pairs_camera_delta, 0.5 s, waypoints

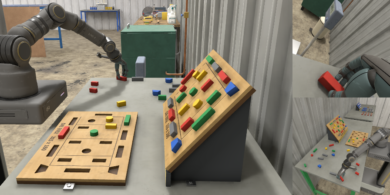R -137 -119 1522, 1 94 35, 59 -29 76, 19, tips 13 21 104, 18 54 105, 3 53 105. Base. Camera 433, -1 -94 -34

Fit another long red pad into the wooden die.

position x=+0 y=-23 z=-18 rotation rx=+0.0 ry=-0.5 rz=+0.0 grip=-6 thumb thumb_x=+0 thumb_y=+1 thumb_z=+0 index index_x=+0 index_y=-8 index_z=+0 middle middle_x=+1 middle_y=-3 middle_z=+0 | base forward=+0 left=+0 turn_left=+0.0
